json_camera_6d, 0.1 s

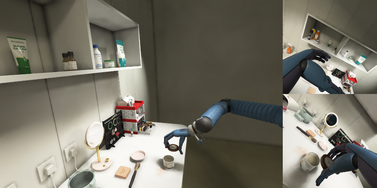R 202 338 831, -23 92 31, -90 -32 29, 79, tips 15 -4 142, 23 89 142, 6 90 143, -10 85 138. L 193 -305 262, -5 15 99, 98 -16 8, 116, tips 15 27 139, 23 -111 142, 6 -111 142, -11 -111 137. Camera 601, -7 -98 -20
{"right": {"position": [0.202, 0.338, 0.831], "rotation": [-0.368, 0.214, -0.905, -0.900, -0.325, 0.290], "gripper": 0.079, "thumb": [0.015, -0.004, 0.142], "index": [0.023, 0.089, 0.142], "middle": [0.006, 0.090, 0.143], "ring": [-0.010, 0.085, 0.138]}, "left": {"position": [0.193, -0.305, 0.262], "rotation": [-0.171, -0.975, 0.141, 0.984, -0.161, 0.078], "gripper": 0.116, "thumb": [0.015, 0.027, 0.139], "index": [0.023, -0.111, 0.142], "middle": [0.006, -0.111, 0.142], "ring": [-0.011, -0.111, 0.137]}}

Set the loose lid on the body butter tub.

{"right": {"position": [0.177, 0.346, 0.807], "rotation": [-0.336, 0.218, -0.916, -0.911, -0.323, 0.257], "gripper": 0.064, "thumb": [0.015, 0.003, 0.144], "index": [0.022, 0.083, 0.142], "middle": [0.006, 0.086, 0.142], "ring": [-0.010, 0.084, 0.137]}, "left": {"position": [0.194, -0.304, 0.260], "rotation": [-0.170, -0.975, 0.140, 0.984, -0.160, 0.079], "gripper": 0.116, "thumb": [0.015, 0.027, 0.139], "index": [0.023, -0.111, 0.142], "middle": [0.006, -0.111, 0.142], "ring": [-0.011, -0.111, 0.137]}}
